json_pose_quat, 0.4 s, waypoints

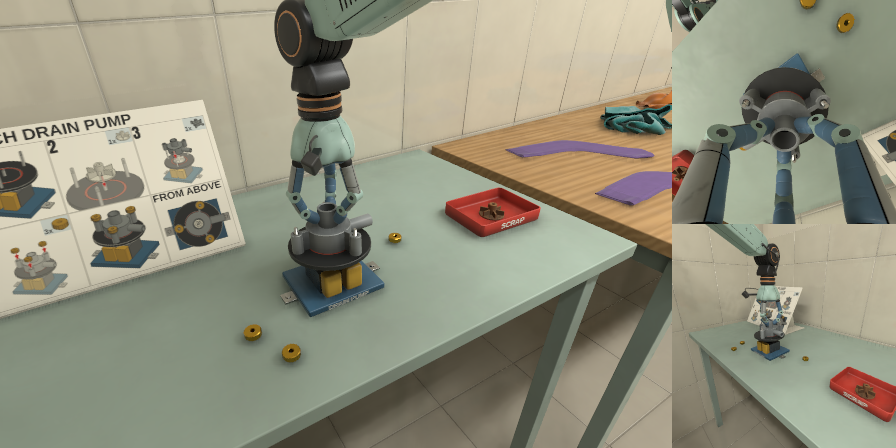R 465 285 140, 0 -1 -100, 67 74 -1, 25, tips 0 -20 145, 19 11 145, -18 10 145. Camera -51 311 422, 86 -6 -51, -10 -99 -5
{"arm": {"position": [0.465, 0.285, 0.140], "rotation": [0.000, 0.362, 0.932, -0.006], "gripper": 0.025, "thumb": [0.000, -0.020, 0.145], "index": [0.019, 0.011, 0.145], "middle": [-0.018, 0.010, 0.145]}}

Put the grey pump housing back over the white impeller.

{"arm": {"position": [0.465, 0.285, 0.136], "rotation": [0.001, 0.362, 0.932, -0.005], "gripper": 0.032, "thumb": [0.000, -0.025, 0.146], "index": [0.022, 0.013, 0.145], "middle": [-0.021, 0.012, 0.145]}}
